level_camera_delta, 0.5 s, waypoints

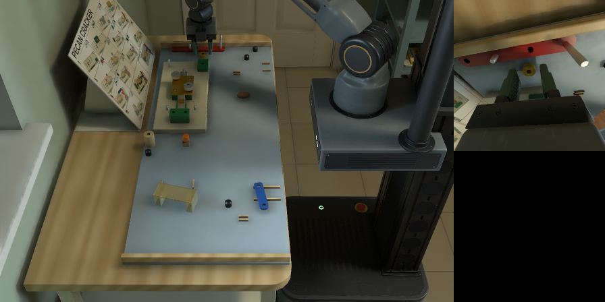R -101 982 1494, 0 100 0, 100 0 -1, 38. Base. Camera 1025, -2 70 72, 100 2 0

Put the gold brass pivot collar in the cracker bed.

R500516500 B500500500
